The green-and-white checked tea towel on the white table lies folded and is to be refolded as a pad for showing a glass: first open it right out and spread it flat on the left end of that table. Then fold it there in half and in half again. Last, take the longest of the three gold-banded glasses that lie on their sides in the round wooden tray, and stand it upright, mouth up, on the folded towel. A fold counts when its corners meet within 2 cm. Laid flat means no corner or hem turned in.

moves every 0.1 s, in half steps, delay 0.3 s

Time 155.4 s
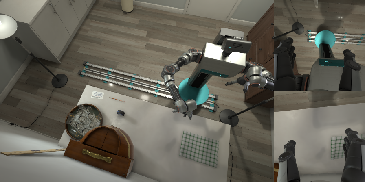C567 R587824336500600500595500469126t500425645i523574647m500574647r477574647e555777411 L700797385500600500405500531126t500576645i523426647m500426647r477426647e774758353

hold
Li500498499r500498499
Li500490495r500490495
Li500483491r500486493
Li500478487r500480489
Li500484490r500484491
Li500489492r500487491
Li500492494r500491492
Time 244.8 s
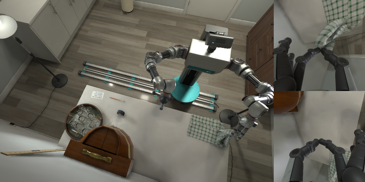C567 R537783337486591460532542585000t500491644i523590638m500505646r477591638e520761434 L671783293487591460566538564000t500512646i523422645m500496647r477422645e742772356

R524522490508476505500t500476502i500509494m500527502r500510493
R531526486510470505500t500471501i500510492m500532501r500510493
R535528484510466505500r500508494
R533530485511466507500
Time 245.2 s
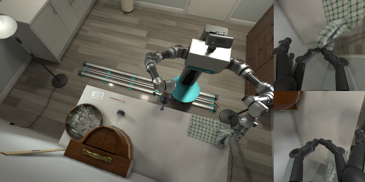C567 R539784337488591461526541587000t500489644i523592637m500507646r477592637e520761433 L671783293487591460566538564000t500512646i523422645m500496647r477422645e742772356

R534530486510466508500i500504496m500505499
R534530486509468506500i500504496m500501499
R534530486510468505500t500499500
R533528485510468505500t500501500m500499499
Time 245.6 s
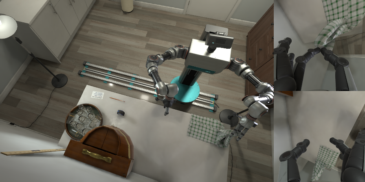C567 R547791333492594466499534594058t500462645i523599633m500537648r477602630e524764426 L671784293487591460566538565000t500512646i523422645m500496647r477422645e742772356

R533528485511466507500t500501500m500499500
R533530485511466507500
R534530486509468506500
R534530486509468506500
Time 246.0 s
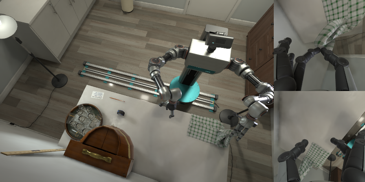C567 R554797331495596471477527593059t500461645i523599632m500537647r477602629e527766421 L671784293487591460566538565000t500512646i523422645m500496647r477422645e742772356

R534528486510466505500
R535528484510466505500
R535530484511468507500
R533530485510468508500
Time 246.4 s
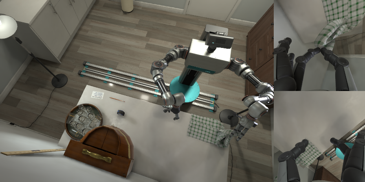C567 R562804327497598479449517584058t500461645i523599633m500537647r477602629e535769413 L671784293487591460566538565000t500512646i523422645m500496647r477422645e742772356

R534528486509468506500
R534528486510468505500
R535530484508466505500
R538534482503466505500
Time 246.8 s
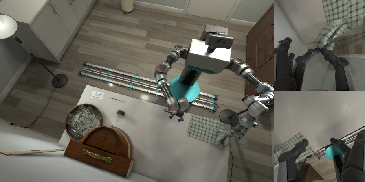C567 R569810325496599485431508572058t500461645i523599633m500537647r477602629e540771408 L671784293487591460566538565000t500512646i523422645m500496647r477422645e742772356

R541538480498466504500
R544540480494466501500
R543540478491466501500
R543542478491466501500
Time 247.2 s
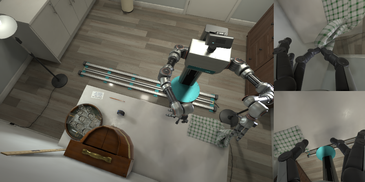C567 R578818321495599490413501549058t500461645i523599633m500537647r477602629e549775402 L671784293487591460566538565000t500512646i523422645m500496648r477422645e742772356

R545542477490466499500
R545542477490466499500
R543540478490466499500
R543542478491466501500
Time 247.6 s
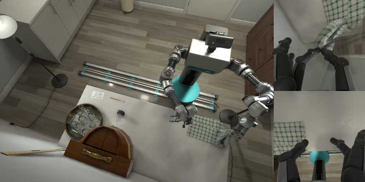C567 R588827316498599483403502524058t500461645i523599633m500537647r477602629e552780399 L671784293487591460566538565000t500512646i523422645m500496648r477422645e742772356

R542542477491466501500
R542542477490466499500
R545542477490466499500
R542542477491468501500
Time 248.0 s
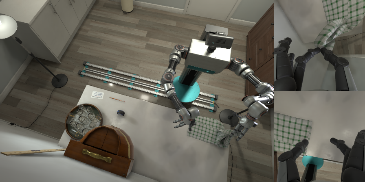C567 R597836311503597477400503498058t500461645i523599633m500537647r477602629e556786396 L671784293487591460566538565000t500512646i523422645m500496648r477422645e742772356

R542542477491466501500
R543538478491466501500
R536532483493474500500
R522524486493482500500
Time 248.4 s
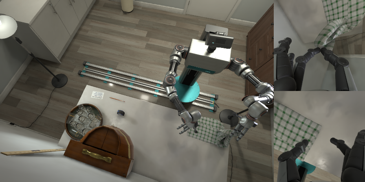C567 R606845306509596473403502475058t500461645i523599633m500537647r477602629e559792394 L671784293487591460566538565000t500512646i523422645m500496648r477422645e742772356

R513512494
R503502498
R500500500500500500500
hold
